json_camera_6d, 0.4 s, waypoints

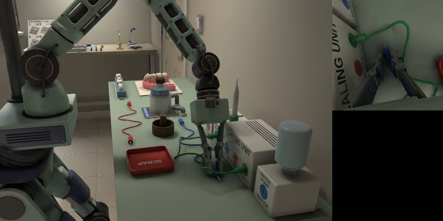R 132 152 801, 7 99 -11, -98 5 -18, 15. Base. Camera 450, 0 -94 -35
{"arm": {"position": [0.132, 0.152, 0.801], "rotation": [0.174, -0.123, -0.977, -0.982, 0.051, -0.181], "gripper": 0.015}, "base": [0.000, 0.000, 0.000]}

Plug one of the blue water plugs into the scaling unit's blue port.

{"arm": {"position": [0.131, 0.110, 0.785], "rotation": [0.176, -0.119, -0.977, -0.982, 0.046, -0.182], "gripper": 0.000}, "base": [0.000, 0.000, 0.000]}
